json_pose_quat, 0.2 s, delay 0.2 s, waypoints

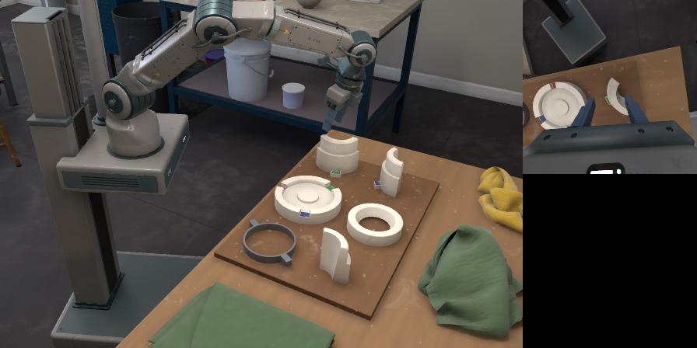R 624 -13 973, -21 13 -97, 53 85 0, 54. Base. Camera 533 -1280 1615, -7 84 -54, 100 9 1
{"arm": {"position": [0.624, -0.013, 0.973], "rotation": [0.119, -0.271, -0.954, -0.035], "gripper": 0.054}, "base": [0.000, 0.000, 0.000]}

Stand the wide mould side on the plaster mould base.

{"arm": {"position": [0.633, -0.008, 0.963], "rotation": [0.106, -0.234, -0.966, -0.026]}, "base": [0.000, 0.000, 0.001]}
